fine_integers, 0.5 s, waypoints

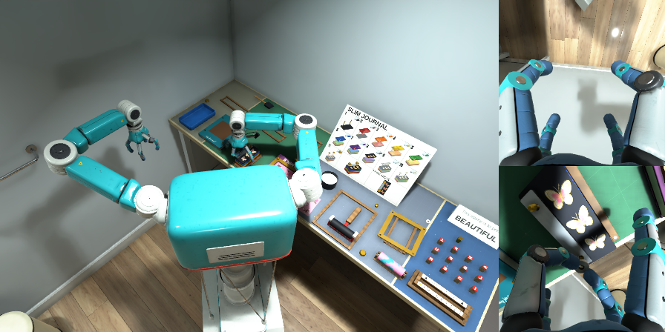R 444 -72 70, 0 0 -100, -74 68 0, 12, tips 0 -13 111, 79 0 121, 0 12 111, -75 0 122. L 404 344 208, -1 0 -100, -100 0 1, 93, tips 0 53 123, 53 0 124, 0 -53 123, -54 0 123. Base. Camera -554 8 1194, 63 -8 -77, -14 -99 -1
44369,-7163,6978,-12635,28760,-72,1165,0,-1276,11088,7918,0,12064,0,1229,11082,-7538,0,12153,40371,34420,20755,22177,-22200,-90,9308,0,5328,12313,5336,0,12352,0,-5320,12332,-5374,0,12346,0,0,0

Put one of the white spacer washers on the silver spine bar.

44331,-7126,6264,-12634,28760,-73,0,0,-698,10692,7885,0,12081,0,426,10564,-7503,0,12168,40362,34428,20756,22181,-22204,-82,9281,0,5375,12324,5383,0,12352,0,-5287,12334,-5378,0,12345,-16,0,0
